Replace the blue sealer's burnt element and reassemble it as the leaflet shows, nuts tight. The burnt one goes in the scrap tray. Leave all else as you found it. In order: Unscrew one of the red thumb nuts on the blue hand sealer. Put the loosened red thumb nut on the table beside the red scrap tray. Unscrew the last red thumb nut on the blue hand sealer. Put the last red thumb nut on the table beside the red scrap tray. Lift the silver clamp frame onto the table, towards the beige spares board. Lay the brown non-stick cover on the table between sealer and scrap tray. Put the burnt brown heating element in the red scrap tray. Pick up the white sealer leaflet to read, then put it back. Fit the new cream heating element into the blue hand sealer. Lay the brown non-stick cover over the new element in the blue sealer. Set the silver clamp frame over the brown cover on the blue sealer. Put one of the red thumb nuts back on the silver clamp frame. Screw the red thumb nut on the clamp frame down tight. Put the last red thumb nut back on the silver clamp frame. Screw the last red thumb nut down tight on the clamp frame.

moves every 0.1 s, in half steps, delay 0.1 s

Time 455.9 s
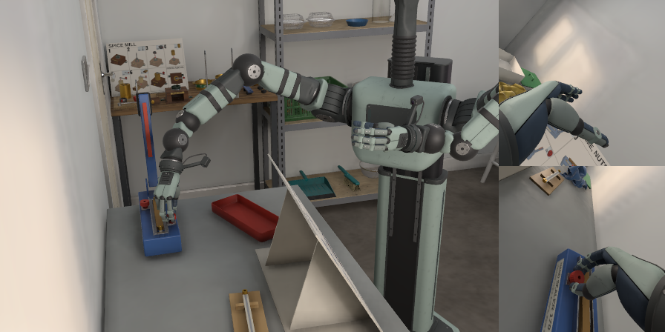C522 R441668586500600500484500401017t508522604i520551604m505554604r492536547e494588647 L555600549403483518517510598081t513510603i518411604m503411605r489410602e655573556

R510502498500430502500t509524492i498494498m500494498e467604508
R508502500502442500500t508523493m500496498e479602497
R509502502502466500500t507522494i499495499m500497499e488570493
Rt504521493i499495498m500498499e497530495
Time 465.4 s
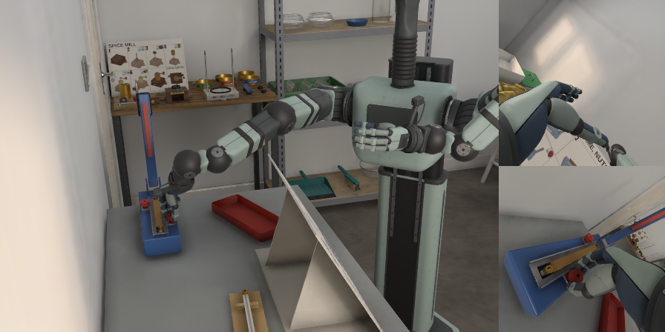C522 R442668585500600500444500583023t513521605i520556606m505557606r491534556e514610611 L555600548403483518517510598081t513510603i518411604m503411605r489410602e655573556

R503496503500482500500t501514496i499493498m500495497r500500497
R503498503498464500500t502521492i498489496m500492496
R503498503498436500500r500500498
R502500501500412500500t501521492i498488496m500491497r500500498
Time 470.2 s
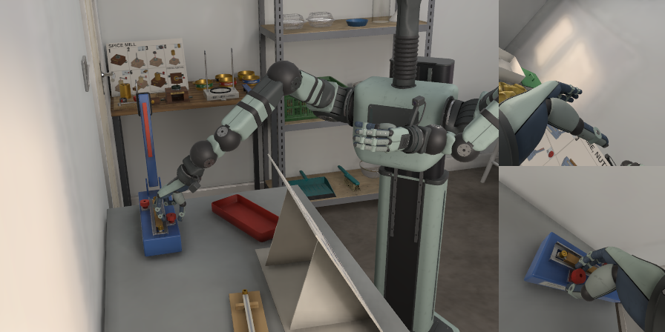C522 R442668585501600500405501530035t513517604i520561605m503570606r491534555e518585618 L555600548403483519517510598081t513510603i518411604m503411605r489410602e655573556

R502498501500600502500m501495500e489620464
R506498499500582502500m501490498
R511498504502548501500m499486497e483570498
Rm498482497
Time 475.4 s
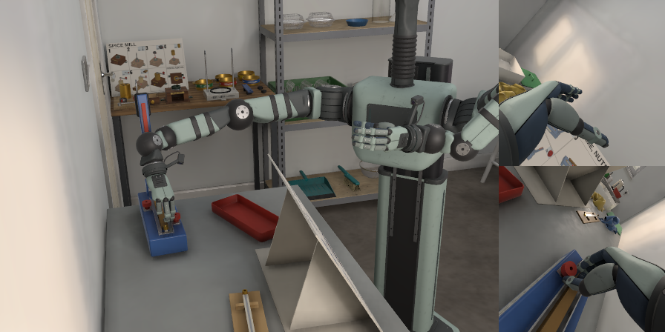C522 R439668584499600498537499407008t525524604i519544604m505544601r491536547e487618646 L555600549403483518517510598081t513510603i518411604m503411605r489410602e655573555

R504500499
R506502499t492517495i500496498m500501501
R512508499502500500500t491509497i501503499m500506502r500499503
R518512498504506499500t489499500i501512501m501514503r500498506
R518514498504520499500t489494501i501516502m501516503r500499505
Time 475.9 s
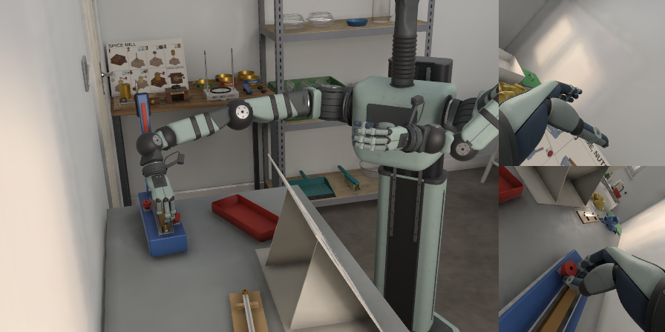C522 R439668584499600498537499407009t525523604i519545604m505546602r491536548e487618646 L555600549403483518517510598081t513510603i518411604m503411605r489410602e655573555

R518514500503532497500t490494501i501517502m501513502r500500505
R511512504501542496500t490498500i500509501m500512503r500499504
R507512504501548496500t493500499i500502499m500512503
R503506505502550500500t495502499i500499500m500508503
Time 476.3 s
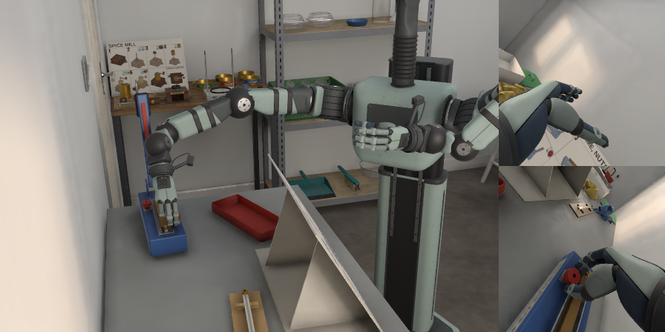C522 R442669583500600499519499402033t513514605i520562606m505558603r491534555e488607645 L555600548403483518517510598081t513510603i518411604m503411605r489410602e655573555

R501504506502550500500t499503500m500507503e542438459
R499502504504566499500t502504500m500506502
R499502504504592499500t504505500m499505502
R496502507504610501500t506506500
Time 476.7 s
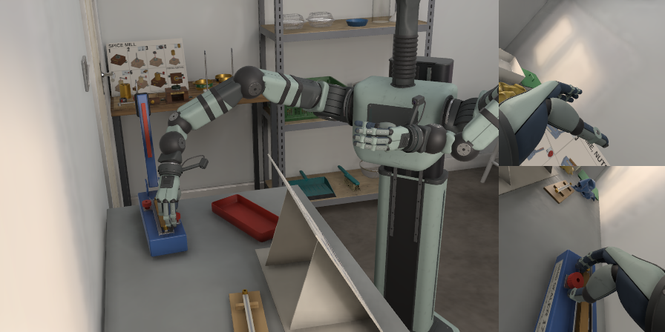C522 R443669583501600499481499402036t505513604i520561606m507563605r491534556e497591637 L555600548403483518517510598081t513510603i518411604m503411605r489410602e655573555

R490502511504614501500t508508500m496502501
R486504512504616501500t506506500i500503500m497502501
R480504519504618501500t502501500i500505500m495501500
R478504528506620501500t500498500i500507501m494500500
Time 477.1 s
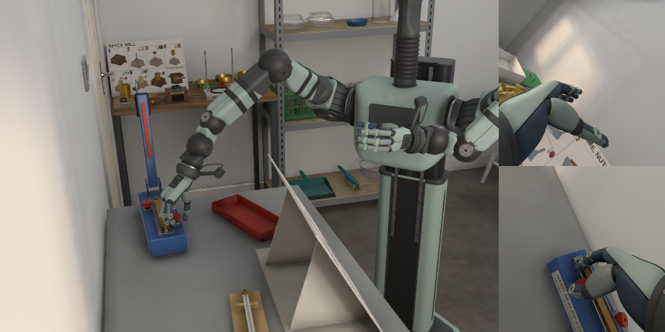C522 R446669581501600499419500441028t513519604i520556605m509564606r491534556e514579626 L557600547403482518517509598081t513510603i518411604m503411605r489410602e655573555

R475502535507622502500i500509501
R475502543507624502500i501510502m491499500
R479502550507624502500i501510501m490498499
R494498520500614502500i501506501m496499499
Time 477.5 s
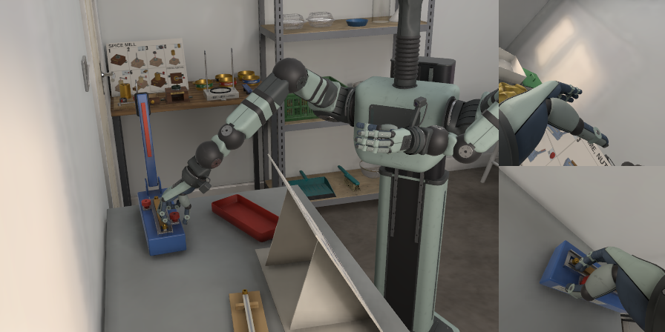C522 R444669583500600500402500518030t513517604i519558604m506563606r491534556e520585616 L556600547403483518517509598081t513510603i518411604m503411605r489410602e654573555

R501502506502608500500i501506501m499496499e479620466
R512502499502590500500m500493498
R517502504502550501500m499490498
R518502508502520500500i500499500m498486497
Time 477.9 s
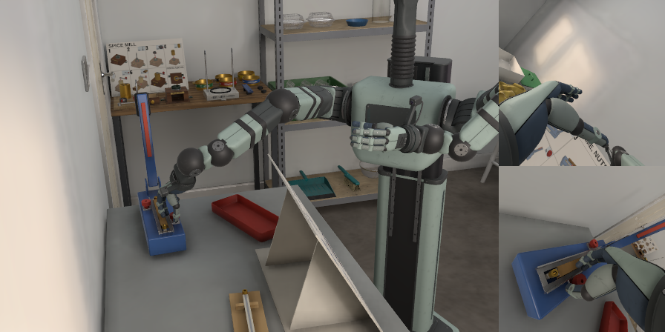C522 R442668585499600500438500579038t513517604i520564605m505572607r491534556e517604611 L554600548403483519517509598081t513510603i518411604m503411605r489410602e655573555

Rm497483497
Ri500498500m496481496
Rm495479495
Ri500498500m495478494
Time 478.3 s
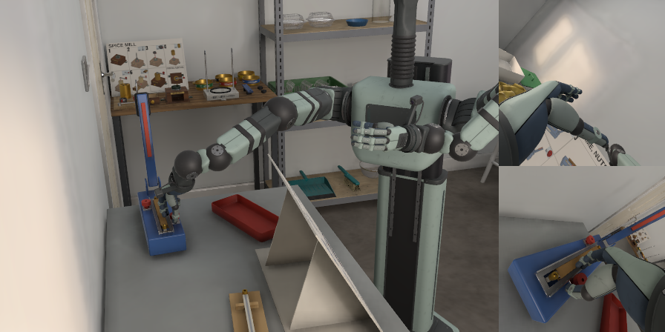C522 R442668585498600500443499582037t513517604i520563605m508571607r491534556e516607610 L554600549403483518517510598081t513510603i518411604m503411605r489410602e655573555

R519502504499506496500m495487496
R521502503499504496500t500503500i500495500m497491498
Rt500504500i500494500m497489498
R520500506501502498500m497486499
R518500506501500498500t500503500i499494499m496486498
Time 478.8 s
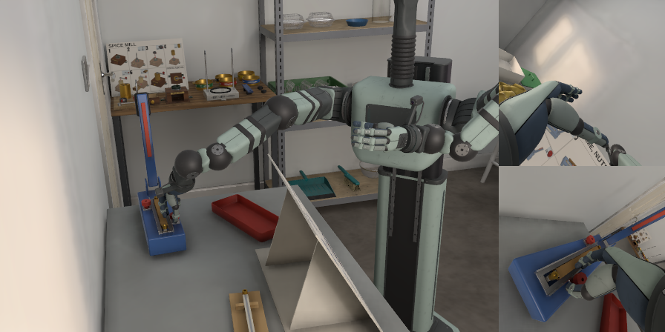C522 R442668585499600500443499582034t513519604i521560606m509573607r491534556e516606610 L555600548403483518517510598081t513510603i518411604m503411605r489410602e655573555

R516500506499490496500t499503500i499496500m496486498
R516500508499476496500m496484498
R516500508500446498500t500503500i500499500
R514500507501414498500t500498500m496484498
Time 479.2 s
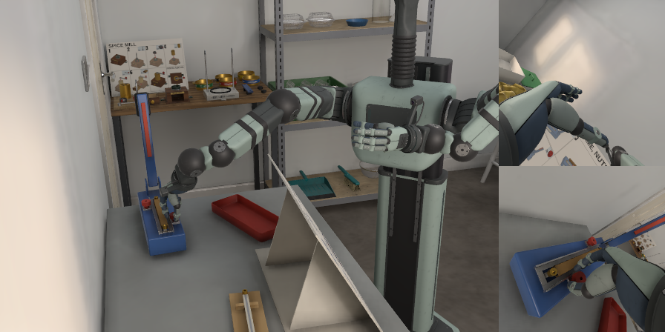C522 R443668586499600500434500575028t513522604i520554605m509571607r491534556e518600611 L555600548403483518517510598081t513510603i518411604m503411605r489410602e655573555

R514500505500398498500t500502499i500498499m497494497
R509500504500394498500t500511497i499493498m498493496r500500498
R506502501500392498500t501519494i499488497m499490496
R503502497498392499500t502520493i498485496m499491497r500500497
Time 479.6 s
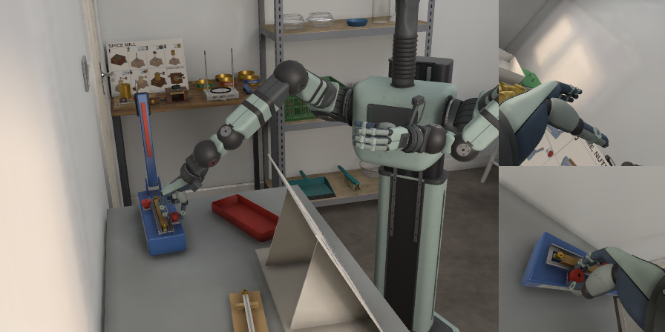C522 R444668587500600500401500516022t513524604i520556606m506562605r491534555e523583616 L555600548403483518517510598081t513510603i518411604m503411605r489410602e655573555

R501504498498392499500i498485495
R501504496498390499500t503514496i498488496m500496499r500500498
R502506493498390499500i498486496m500498500r500500498
R502508493500388498500t499518494i499483495r500500498
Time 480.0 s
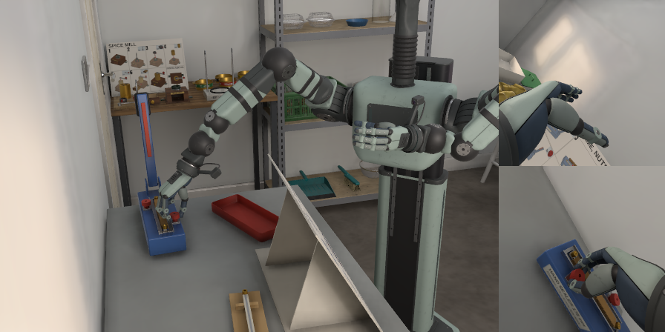C522 R443668587500600500419500441020t515525604i520558606m505557603r491534552e514578627 L555600549403483519517510598081t513510603i518411604m503411605r489410602e655573555

R504508493500388498500t496520493m500497499r500500498
R508510492500386498500t495522492i501480494r500501498e408596561
R513512493500404498500r500501498e420600560
R506498499500518500500r500501498e515486486
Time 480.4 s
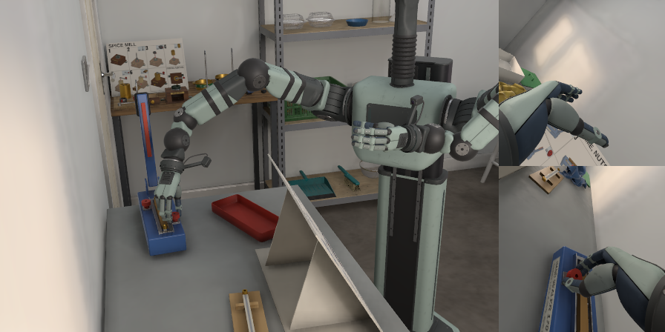C522 R441668587499600500483500401025t523520605i515561607m505554603r491534550e497590639 L554600549403483519517510598081t513510603i518411604m503411605r489410602e655573555

Rr500501498
Rt502522492m500500501
Rt503521493i500487496r500501499
Rm500499500
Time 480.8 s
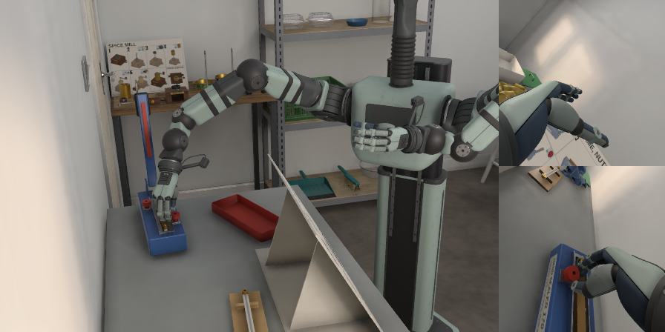C522 R440668587497600500474499403015t511525604i518553605m505553602r491535547e499587637 L555600548403483518517509598081t513510603i518411604m503411605r489410602e656574555

R503498503500500500500
Rt503520492
hold
hold
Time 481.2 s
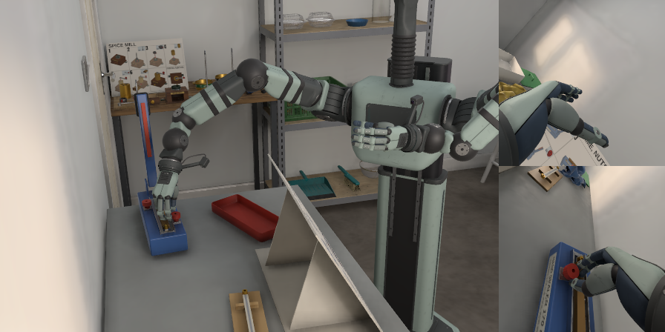C522 R440668588497600499474498404011t514528604i520553606m505552602r491536547e499587638 L555600549403483518517510598081t513510603i518411604m503411605r489410602e655573555

R502498501500500500500
hold
hold
hold
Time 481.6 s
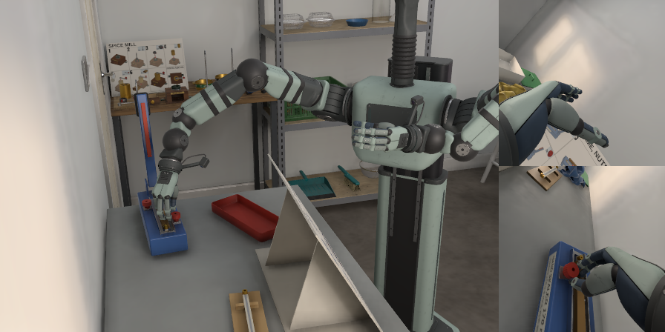C522 R439668588497600499473498404010t515529603i520552606m505552602r491536547e498587638 L555600548403483518517510598081t513510603i518411604m503411605r489410602e655573555

R502498501500500500500
hold
hold
hold
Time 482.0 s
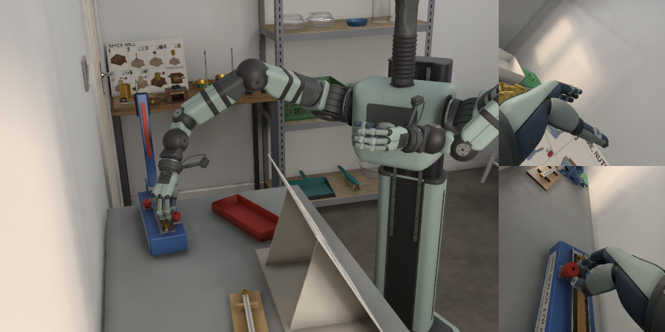C522 R439668588497600498473498404009t516530603i520552605m505552602r491536547e498587638 L555600548403483518517510598081t513510603i518411604m503411605r489410602e655573555

hold
R511496493502498500500t499514494i498489496m500501500
R518494488503500497500t498505498i499496498m500504501r500499503
R518492488503514495500t498493501i500506500m500508503r500498506
R517492492500532498500t499488501i501510500m500508503r500500506
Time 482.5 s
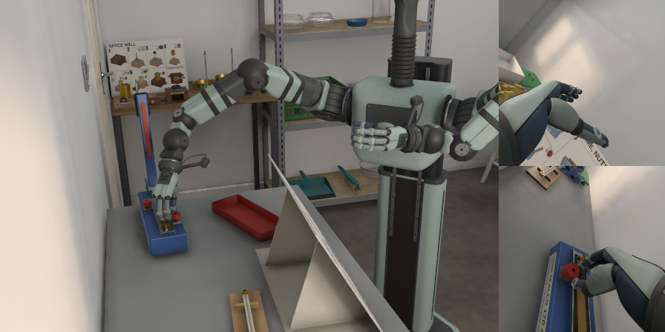C522 R440668588498600500471500404012t513528603i519551605m505554602r491535549e499587638 L554600549403483519517510598081t513510603i518411604m503411605r489410602e655573555

R514492497500560500500t501489501i501511501m501508503r500500505
R509494502500586500500t503492500i501506500m501506501r500499503
R503494503500598500500t504496500i500502500
R501494506500602500500m499500500
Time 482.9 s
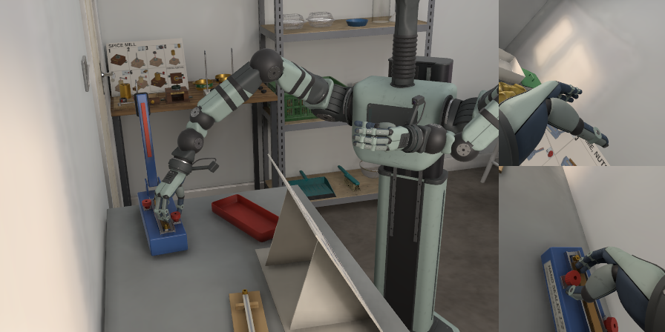C522 R442667587499600500431499428035t512515604i520562605m506563605r491534555e508580631 L555600548403483518517510598081t513510603i518411604m503411605r489410602e655573555

R499496506500602500500t502501500m500499500
R499496506500602502500t500503500
R499494506500604502500m500499500
R501494506500604502500t499504500
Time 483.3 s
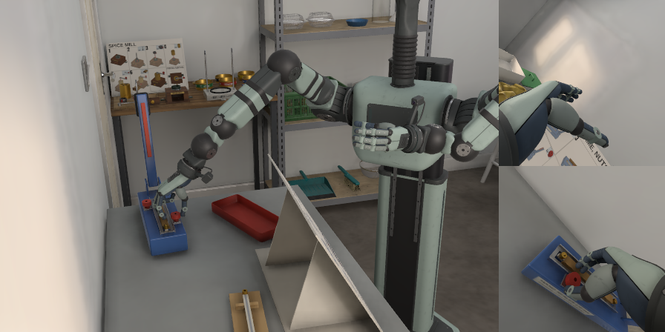C522 R442667587499600500400499492035t513514604i520562605m506562605r491534555e519579621 L555600548403483518517510598081t513510603i518411604m503411605r489410602e655573555

R501494506500602502500t499504500
R499494506500596502500t500505500
R501496506500564502500
Rt501505500
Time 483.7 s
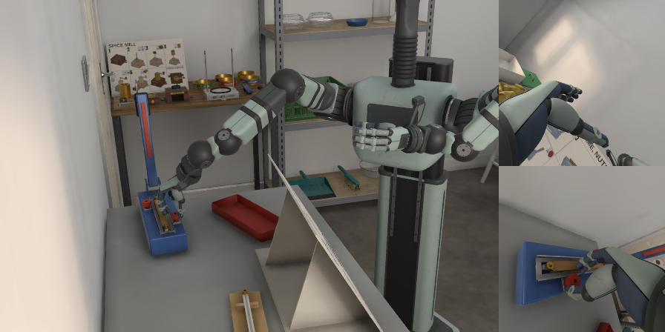C522 R443666587499600500418499557034t511515605i520562605m505561605r491534555e520590614 L555600548403483518517509598081t513510603i518411604m503411605r489410602e655573555

Rt502505500
hold
Rt502503500i500499500m500498500
Rt501501500i500495500m500495500
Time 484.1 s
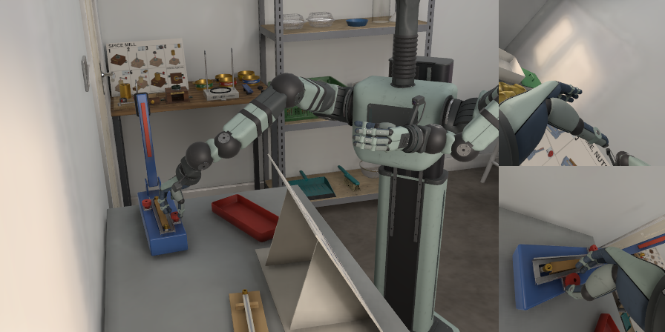C522 R443666588499600500421499561033t512516605i520562605m505561605r491534555e520593613 L555600548403483518517510598081t513510603i518411604m503411605r489410602e655573555

R499498504500500500500m500495500
R499498506500498500500i500495500m500495500
R501498506500494500500t501503499m500498500
R503498505500482500500t501509498m500498499
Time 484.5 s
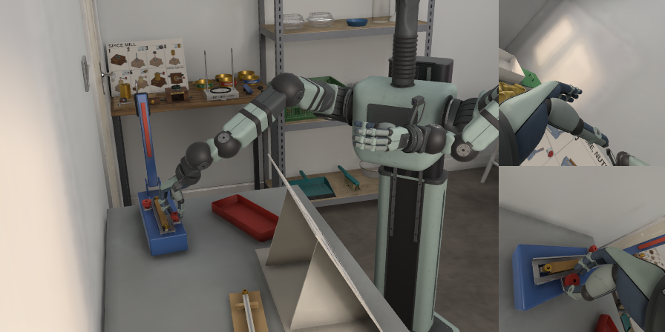C522 R443666588499600500420499560029t512514605i520556605m505555605r491534555e520592613 L555600548403483518517510598081t513510603i518411604m503411605r489410602e655573555

R503498503500464500500t501517497i500496499m500495498r500500498
R501498504500432498500t501524493i499492497m500492496
R499498506500404498500t501524493m500493497r500500497e504442532
R498500507498390500500t501523493i499493498m500492497
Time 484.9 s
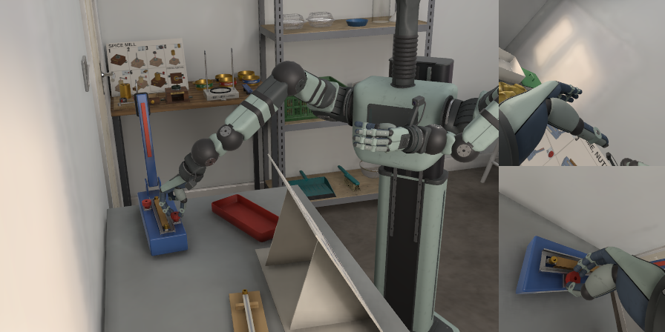C522 R443666587499600501404499527019t515521604i519552604m505552603r491534553e521585615 L555600548403483518517509598081t513510603i518411604m503411605r489410602e655573555

R497500505498388500500t499522493r500500498
R495502505500386500500r500500498
R495504503500386500500r500500498
R495504503500386500500r500501498
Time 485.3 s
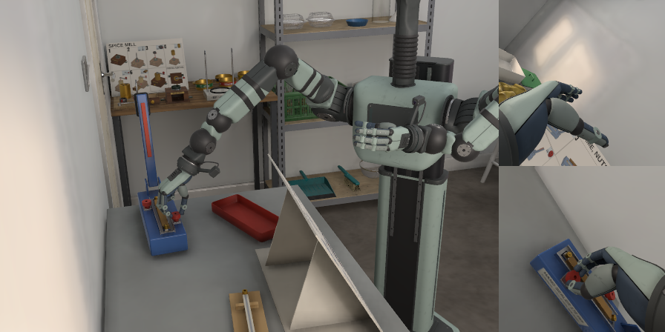C522 R443666587499600500414499448018t516522604i520553604m506552604r491534551e517576625 L556600548403483518517510598081t513510603i518411604m503411605r489410602e655573555

R494506501500386500500
R494506499500388500500t497521493r500501498
R494508499500392500500
R494510501500412500500e423598557
